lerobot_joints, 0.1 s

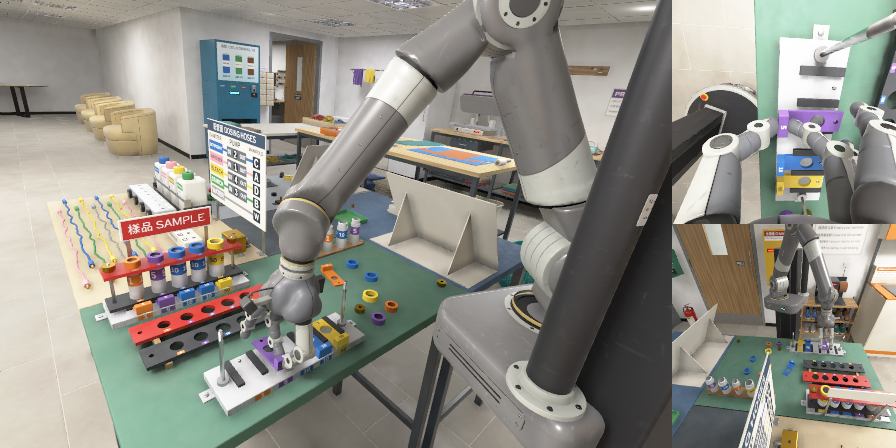R joints -63 23 4 124 -7 33 37, 235 425 870, 0 10 -100, 94 34 4, 9, tips 0 -18 175, 30 95 176, 0 14 178, -30 95 176. Torso joints 725. Base. Camera -275 549 1347, 86 -35 -37, -35 -94 8
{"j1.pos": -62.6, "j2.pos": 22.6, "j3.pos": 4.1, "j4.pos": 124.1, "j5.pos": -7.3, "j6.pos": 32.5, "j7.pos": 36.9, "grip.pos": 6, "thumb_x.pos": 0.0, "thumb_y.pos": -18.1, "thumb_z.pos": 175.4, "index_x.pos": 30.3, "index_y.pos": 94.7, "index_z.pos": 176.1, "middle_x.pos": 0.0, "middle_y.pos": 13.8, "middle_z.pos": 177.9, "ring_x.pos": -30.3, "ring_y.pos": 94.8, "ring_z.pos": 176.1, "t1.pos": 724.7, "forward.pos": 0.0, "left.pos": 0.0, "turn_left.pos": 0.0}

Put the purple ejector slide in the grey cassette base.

{"j1.pos": -62.3, "j2.pos": 23.7, "j3.pos": 4.3, "j4.pos": 124.6, "j5.pos": -6.6, "j6.pos": 30.5, "j7.pos": 37.0, "grip.pos": 0, "thumb_x.pos": 0.0, "thumb_y.pos": -9.3, "thumb_z.pos": 171.9, "index_x.pos": 30.3, "index_y.pos": 94.4, "index_z.pos": 176.2, "middle_x.pos": 0.0, "middle_y.pos": -0.9, "middle_z.pos": 171.7, "ring_x.pos": -30.3, "ring_y.pos": 94.4, "ring_z.pos": 176.2, "t1.pos": 724.8, "forward.pos": 0.0, "left.pos": 0.0, "turn_left.pos": 0.0}
